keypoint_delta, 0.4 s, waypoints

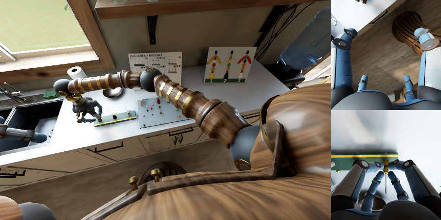R -473 670 375, 0 100 0, -85 0 53, 23, tips 0 -22 179, 22 0 178, 0 21 178, -21 0 179. L -408 265 41, 0 100 0, 90 0 44, 195, tips 0 110 179, 110 0 179, 0 -110 179, -110 0 179. Base. Camera 749, 0 84 54, 100 0 0

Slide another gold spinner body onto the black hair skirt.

R500476500504500497497500502t500499500i500500501m500501500r499500500 L500500500r500500500 B500500500
